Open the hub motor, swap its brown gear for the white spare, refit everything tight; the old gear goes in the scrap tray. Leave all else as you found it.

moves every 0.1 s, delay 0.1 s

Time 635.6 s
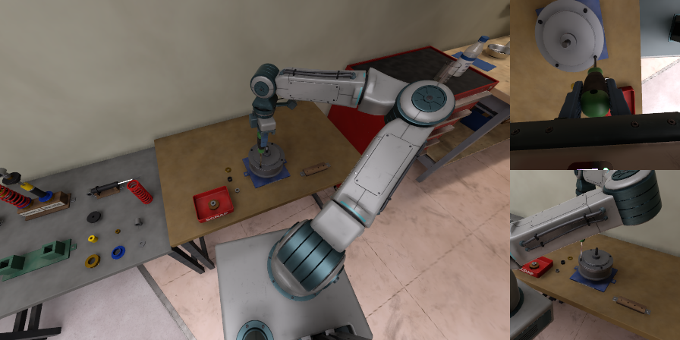C556 R506633370500600500516500401031e585567333 E488555

R500502499500564499500e487470486
R500502500499564499500
R500502500499563500500e483471486
R500501499499563500500
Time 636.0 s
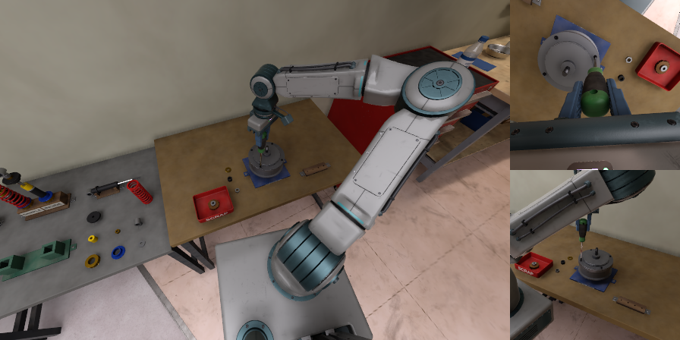C556 R506633370500600500432500426031e580554327 E488555

R499501499499564499500e477470485
R499501499499564499500
R499501499499563499500e474474485
R500501499500562500500
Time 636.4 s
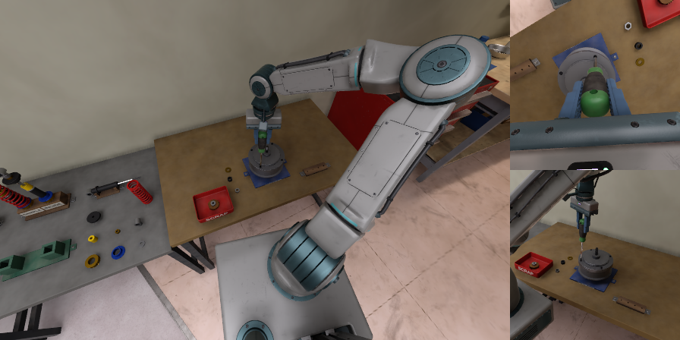C556 R506633370500600500400500507031e571542321 E488555

R500501500499562500500e472478486
R499501500499563500500e471480488
R499502500499563499500
R499502499500562499500e471484489
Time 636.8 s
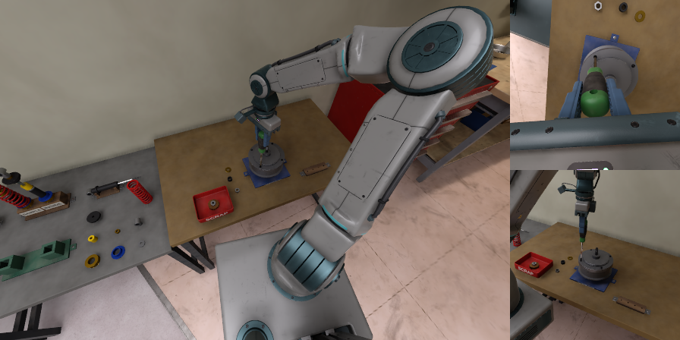C556 R506633370500600500443500582031e560532315 E488555

R499502499500562499500
R499502500499562500500e476489492
R500502500499558500500
R499502500500538500500
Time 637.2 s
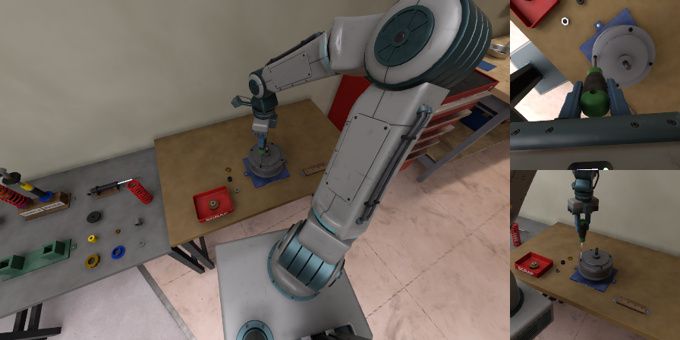C556 R505633370500600500529500596031e548526310 E488555

hold
R500502500500502500500
hold
R500501500500496500500
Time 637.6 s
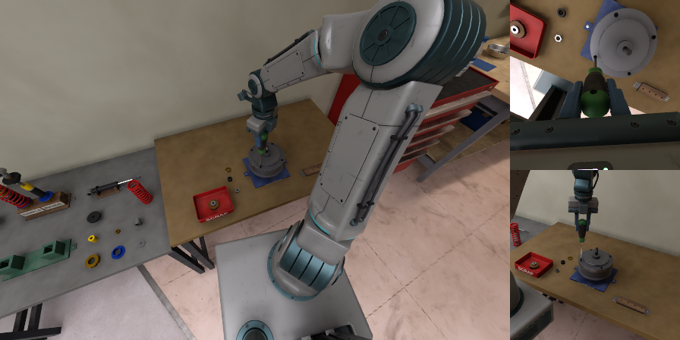C556 R505633369501600500559500581031e544525309 E488555

R500496500500475500500
R500492500500451500500
R501493500500439500500e521507504
R501498500501438500500e526511508
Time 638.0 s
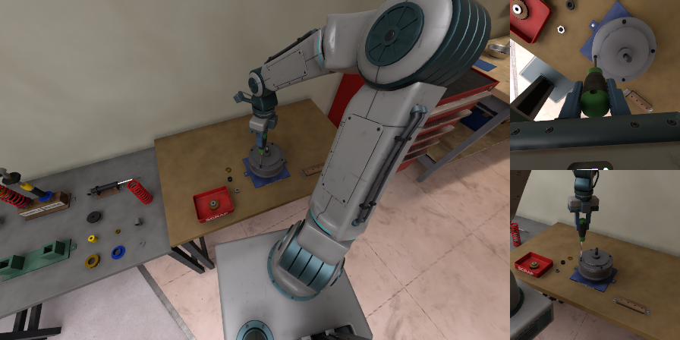C556 R505632369501600500529500596031e547525309 E488555

R501500501501438501500
R501500501500437501500e529515512
R500500500500437500500e531519515
R500500501501438500500
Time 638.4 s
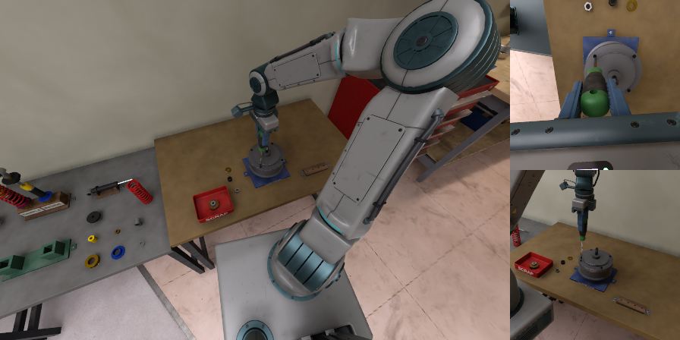C556 R506631370500600500443500582031e558530312 E488555

R500500501501438500500e530523515
R500500500500438500500
R501501500500438500500e528528517
R500500500500438500500
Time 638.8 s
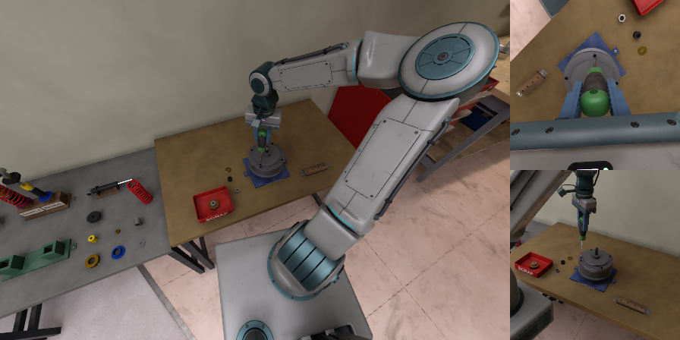C556 R506631370500600501400500507031e570540319 E488555

R500500500501437501500e524531517
R500500501501437501500
R500501501501438501500e519533516
R500500500501438500500
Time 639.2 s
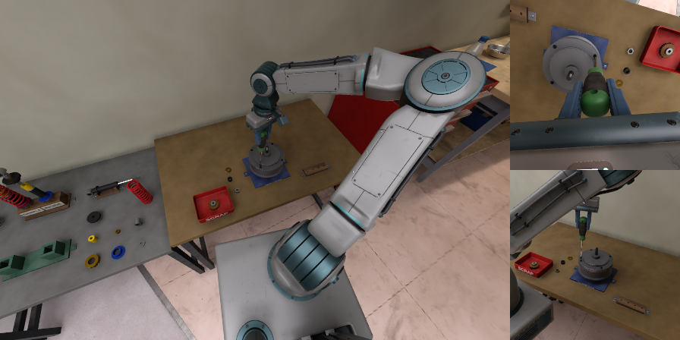C556 R506631370499600500432500427031e580552326 E488555

R499500500501438500500e513532516
R499500500501438500500
R500500500500437500500e509530515
R500500500501437500500
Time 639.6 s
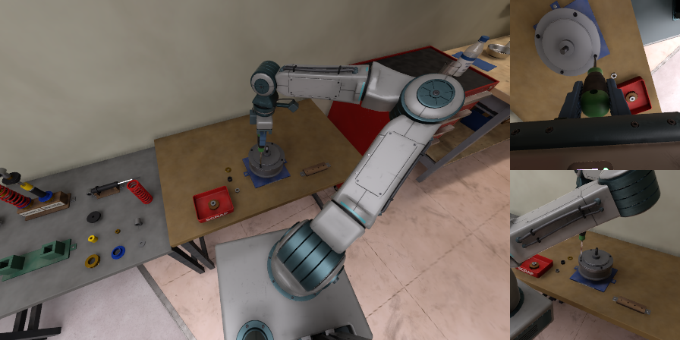C556 R506631370499600500514500401031e585565332 E488555

R500502500501438501500e505530513
R500503500501442501500
R500505500500462500500
R500506499500489500500
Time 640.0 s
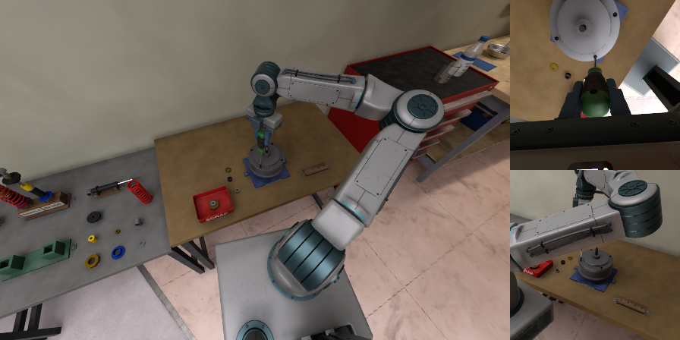C556 R506632370499600500585500447031e588577337 E488555

R499504499500522500500e499495498
R500503500500548499500e497484494
R500502501499561499500
R500502500499563499500e494472488
